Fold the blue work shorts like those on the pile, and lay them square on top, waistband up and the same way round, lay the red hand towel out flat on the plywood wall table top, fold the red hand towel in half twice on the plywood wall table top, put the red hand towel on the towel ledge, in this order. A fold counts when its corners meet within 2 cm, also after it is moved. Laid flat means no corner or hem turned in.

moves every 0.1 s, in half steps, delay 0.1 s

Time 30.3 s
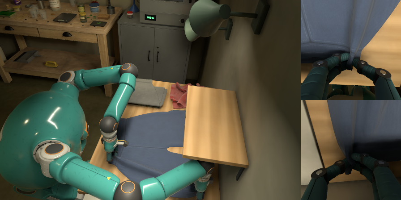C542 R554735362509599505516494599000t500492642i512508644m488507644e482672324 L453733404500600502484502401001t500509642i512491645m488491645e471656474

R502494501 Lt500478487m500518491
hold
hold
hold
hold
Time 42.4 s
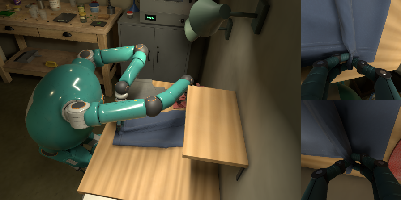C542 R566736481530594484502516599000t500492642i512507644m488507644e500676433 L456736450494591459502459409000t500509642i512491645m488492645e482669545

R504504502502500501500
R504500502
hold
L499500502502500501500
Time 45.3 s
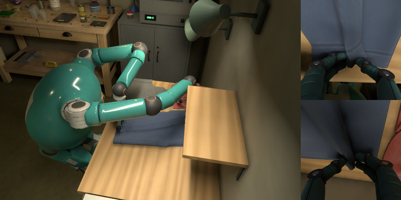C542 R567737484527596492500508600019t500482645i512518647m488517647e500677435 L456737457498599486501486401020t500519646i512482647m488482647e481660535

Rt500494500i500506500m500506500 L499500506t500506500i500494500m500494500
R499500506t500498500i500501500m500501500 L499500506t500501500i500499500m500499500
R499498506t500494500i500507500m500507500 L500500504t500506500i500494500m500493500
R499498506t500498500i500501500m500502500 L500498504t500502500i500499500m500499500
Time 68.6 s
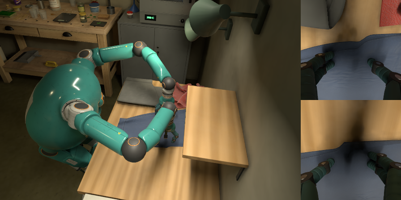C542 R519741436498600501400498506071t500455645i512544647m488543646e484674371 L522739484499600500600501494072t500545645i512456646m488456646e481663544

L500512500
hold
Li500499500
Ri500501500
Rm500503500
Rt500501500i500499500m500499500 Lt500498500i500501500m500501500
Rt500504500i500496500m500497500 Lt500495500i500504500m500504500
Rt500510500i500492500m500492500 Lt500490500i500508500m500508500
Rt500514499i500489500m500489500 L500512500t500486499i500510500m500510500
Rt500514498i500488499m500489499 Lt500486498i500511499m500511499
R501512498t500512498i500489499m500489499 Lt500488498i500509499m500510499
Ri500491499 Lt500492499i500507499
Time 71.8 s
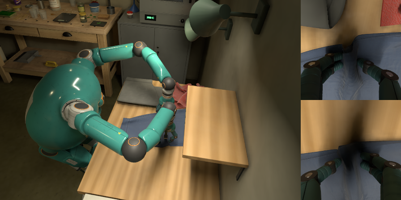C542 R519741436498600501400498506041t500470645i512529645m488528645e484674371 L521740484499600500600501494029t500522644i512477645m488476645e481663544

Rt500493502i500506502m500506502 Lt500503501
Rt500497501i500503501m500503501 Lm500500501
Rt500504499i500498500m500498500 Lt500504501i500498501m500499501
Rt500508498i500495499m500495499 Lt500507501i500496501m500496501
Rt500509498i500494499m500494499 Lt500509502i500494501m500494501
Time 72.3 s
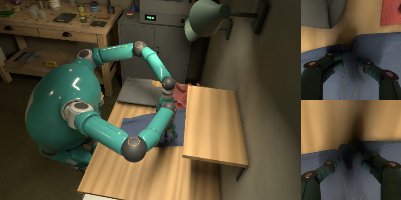C542 R519741436498600501400498506045t500468645i512530646m488530646e484674371 L521739484499600500600501494029t500523644i512477646m488476646e481663544

Li500493501m500494501
Rt500503500i500497500m500497500 Lt500508501i500493501m500493501
Rt500501501i500498501 Lt500508501i500494501m500494501
Rt500500501i500499501m500499501 Lt500508501i500494501m500494501
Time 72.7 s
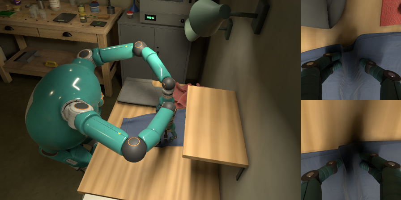C542 R519741436498600501400498506035t500474644i512527645m488526645e484674371 L521739484499600500600501494039t500528645i512472646m488472646e481663544

Rt500499501
hold
Li500497501m500497501
Lt500498500i500502500m500502500
Lt500493499i500506499m500505499
Lt500489498i500509499m500508499
Rt500499500i500500501m500500501 Lt500483495i500514497m500513497
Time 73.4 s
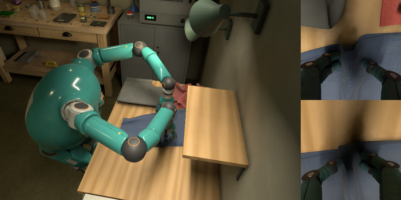C542 R519741436498600501400498506036t500474645i512527646m488526646e484674371 L521739484499600500600501494040t500529644i512472646m488472645e481663544

Lt500483495i500514497m500514497
Rt500502500i500499500m500498500 Lt500489497i500510498m500511498
Rt500506499i500496499m500496499 L502508501t500497500i500504500m500505500
Rt500507499i500495499m500495499 Lt500501503m500501502
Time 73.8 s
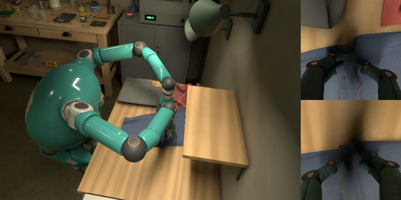C542 R519741436498600501400498506035t500474645i512527646m488526646e484674371 L521740484498600500600502494013t500514640i512484643m488484643e481664544

Rt500507498i500494499m500494499 Lt500502503i500500502m500500502
Rt500511497i500490498m500491498 Lt500504503i500498502m500498502
Rt500510497m500491498 Lt500508503i500495502m500495502
Rt500506499i500494499m500494499 Lt500510503i500492502m500492502
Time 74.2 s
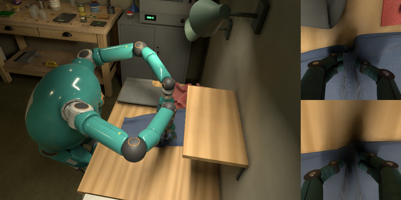C542 R519741436498600501400498506020t500483643i512521645m488520645e484674371 L521740484499600500600501494014t500515643i512484645m488484645e481663544

Rt500501501i500498501m500498501 Lt500510503i500492502m500492502
Rt500498501m500500501 Lt500510503i500492502m500492502
Rt500497502i500500502 Lt500510502i500493501m500492502
Rm500501501 Lt500510502i500493501
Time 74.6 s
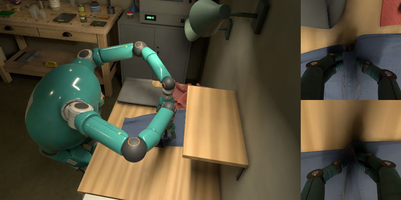C542 R519741436498600501400498506016t500485643i512519645m488518645e484674371 L521739484499600500600501494024t500520644i512479646m488479646e481663544

Ri500501501 Lt500505501i500497501m500496501
Rt500497501m500502501 Lt500497500i500503500m500502500
Rt500495501i500503501m500503501 Lt500490498i500508499m500507499
Rt500493502m500504502 Lt500484495i500512497m500511497
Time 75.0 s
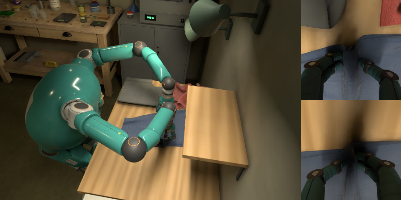C542 R519741436498600501400498506018t500483644i512519645m488518645e484674371 L521739484499600500600501494029t500523645i512477646m488477646e481663544

Rt500496501 Lt500483494i500513496m500512496
Lt500489496i500510497m500509497
Rt500501500i500500501m500500501 Lt500496500i500505500m500504500
Rt500505499i500497500m500498500 Lt500500502i500502501m500502501
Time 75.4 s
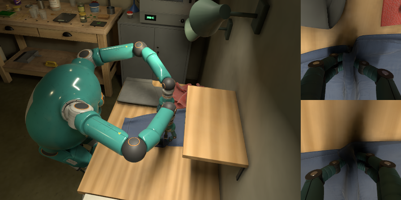C542 R519741436498600501400498506021t500481644i512520645m488519646e484674371 L521740484499600500600501494008t500510641i512486644m488486643e481663544

Rt500507498i500495499m500496499 Lt500502502i500500501m500500501
Rt500506499 Lt500502502m500500501
Rt500502500i500497500m500498500 Lt500503502i500500501
Rt500500501i500499501m500500501 Lt500503502i500499501m500499501
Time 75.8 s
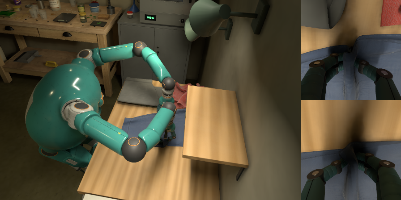C542 R519741436498600501400498506015t500485643i512518645m488517645e484674371 L521740484499600500600501494009t500511643i512486645m488486645e481663544

Rt500499501i500500501 Lt500504502
Rt500498501m500501501
Rt500503500i500497500m500497500 Lt500500501i500502500m500502500
Rt500512495i500489497m500490497 Lt500490496i500509497m500509498
Rt500522489i500481493m500482493 Lt500481490i500517493m500517494
Rt500525486i500479491m500479491 Lt500477486i500521491m500520491
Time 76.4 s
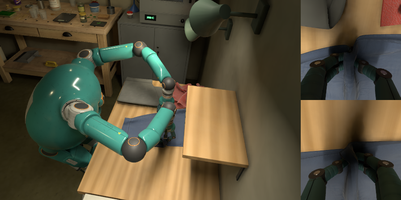C542 R519741436498600501400498506009t500488643i512515645m488514645e484674371 L521740484499600500600501494007t500510643i512487645m488487645e481663544

Ri500480492 Lt500478487m500520491
Rt500520489m500483493 Lt500479488
hold
R501508498 L502508501
R502506496
Ri500480491m500482492 L502506501
R501504498t500520489 L502504501
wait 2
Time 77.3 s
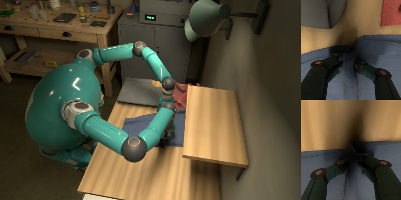C542 R519741436498600501400498506002t500492641i512512645m488511644e484674371 L521740484498600500600502494004t500509642i512488645m488488645e481663544

R501496498 L502496501
R499488497 L502486501
R499480497 L501478503
R498472499499500497500t500521488e495480496 L499472502
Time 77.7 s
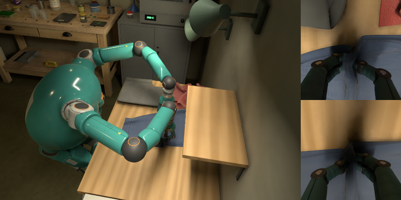C542 R519738435498600500400498506002t500492642i512511645m488511644e484673370 L521737484498600501600502494003t500508642i512489645m488489644e481662544

R498470499 L499468502499500497500t500479488e495476502
R498470499m500482492 L499468502
R498470499 L499468502
R498470499 L499472502
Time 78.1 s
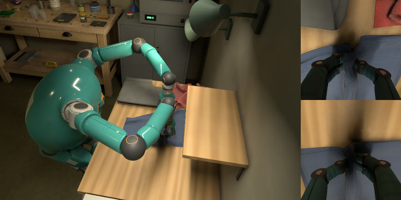C542 R519732435499600500400499506002t500492642i512511645m488511644e483670370 L521731484500600500600500494002t500508642i512489645m488488645e480658545

R499474497 L499474502
R499480497501500498500 L499480502
R498490499i500481492 L501490503
hold
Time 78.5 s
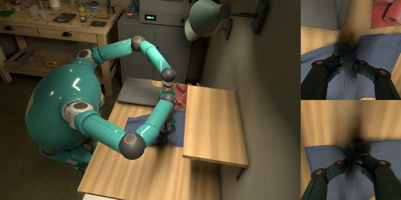C542 R519727435500600501400500506002t500492642i512511645m488511645e482668369 L521726484500600500600500494002t500508642i512489645m488488645e479655545

hold
Ri500481491m500481492 L500500500
hold
R500496500t500522487m500481491 L499494502
R500484500 L499484502
R498470499 L499472502
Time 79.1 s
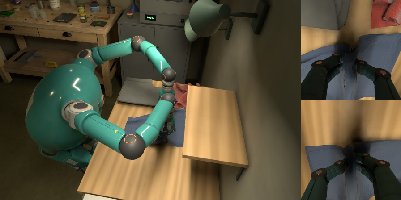C542 R519727435500600500400500506002t500492642i512511645m488510645e482668370 L521725484500600500600501494002t500508642i512489645m488488645e479655545

R496460500 L497460501
R495452502 L495452502
R495446502 L495446502
R493442501e496472505 L493444501
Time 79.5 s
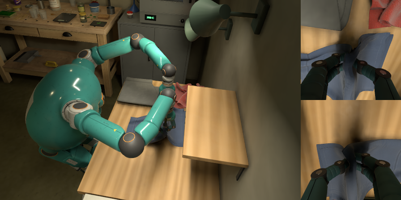C542 R518718435500600501400500506002t500492642i512511645m488510645e482665370 L520717484500600500600500494002t500508642i512489645m488488645e477651546

R491444500 L493442501
R490444502 L492442503499500497500
R490444502499502497500 L492444503500502496500
R488444501498502495500 L490444502498502495500
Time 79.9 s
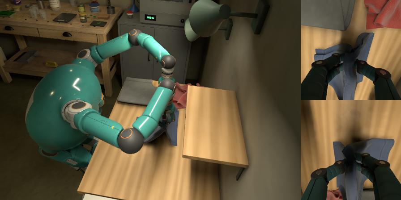C542 R516704436501600500400501506002t500492642i512511645m488510645e481659371 L518703485501600500600499494002t500508642i512490645m488488645e474644547

R486442502499502493500 L488442501499502493500
R485444504499502493500 L488444503499502493500
R486444502499502493500 L488444503499502493500e480464506
R483444503499502493500 L487444505498502495500
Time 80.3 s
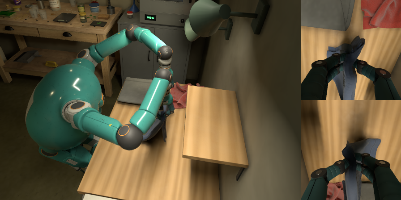C542 R513692436506600499400506508002t500492642i512511645m488510645e480654372 L516691485506600499599494492002t500508642i512490645m488488645e470637549

R483444503499502493500 L487442505498500495500
R483448503498502495500e492472507 L487446505499500493500
R483450503498502495500e488464507 L488448503499502493500
R483456503498500495500e486464507 L488456503500502496500
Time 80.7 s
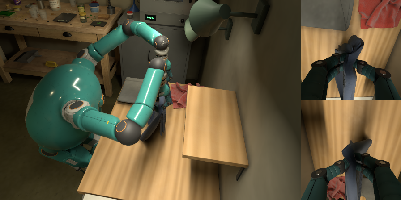C542 R510680437511599499401511509002t500492642i512511645m488510645e478648373 L513678486511599498599489491002t500508642i512490645m488488645e466631550

R486466502500500496500e488474503 L489466504
R491478500e492484503 L493478501499500497500
hold
R498498499498500499500
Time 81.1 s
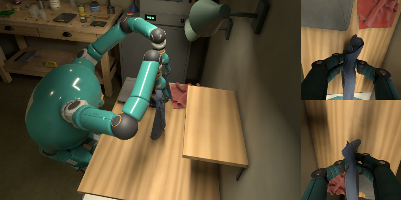C542 R507674438514599498401514509002t500492642i512511645m488510645e476644374 L511672486513599498599486491002t500508642i512490645m488488645e464629551

L501500503
hold
hold
hold
